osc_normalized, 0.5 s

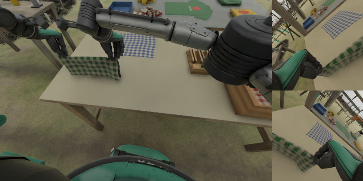R 495 207 147, -2 -1 -100, 100 7 -2, 0, tips 15 37 125, 21 51 126, 4 52 126, -12 47 122, -28 49 109. L 475 440 147, -4 -1 -100, -100 -6 4, 0, tips 15 -36 125, 21 -49 125, 4 -49 125, -13 -47 122, -28 -49 109. Base. Head 11 49. Camera 133 16 453, 54 13 -83, 20 -98 -3

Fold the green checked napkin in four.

[-0.057, -0.384, 0.085, -0.011, 0.134, -0.001, 1.00, 0.000, 0.000, 0.000, 0.000, 0.000, 0.000, 0.000, 0.000, 0.000, 0.000, 0.000, 0.000, 0.000, 0.000, 0.000, -0.068, -0.384, 0.081, -0.014, 0.132, 0.002, 1.00, 0.000, 0.000, 0.000, 0.000, 0.000, 0.000, 0.000, 0.000, 0.000, 0.000, 0.000, 0.000, 0.000, 0.000, 0.000, 0.000, 0.000, 0.000, 0.000, 0.000]
